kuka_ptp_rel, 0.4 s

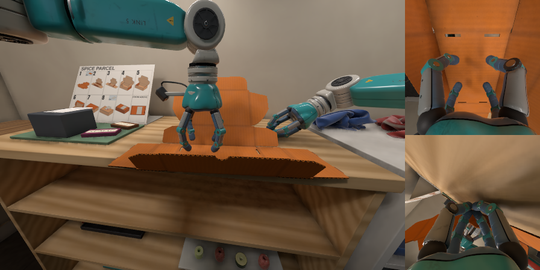R joints 66 44 -53 54 -54 70 10, 612 -180 25, 4 81 -58, -100 5 0, 5, tips 0 -9 123, 8 0 123, 0 9 123, -9 0 123. L joints 93 29 -77 88 -89 86 122, 465 34 42, 1 0 -100, 71 71 1, 65, tips 0 40 123, 39 0 123, 0 -39 123, -39 0 123. Torso joints 331. Base. Camera 172 8 162, 94 8 -33, 9 -100 0

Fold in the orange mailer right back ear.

R: PTP_REL {A1 0.15, A2 -0.32, A3 -0.04, A4 -0.68, A5 0.01, A6 0.22, A7 -0.24}
R: GRIP(3.8)
L: PTP_REL {A1 -2.49, A2 -1.29, A3 -1.84, A4 -1.25, A5 -2.34, A6 -2.38, A7 -0.31}
L: GRIP(65.5)
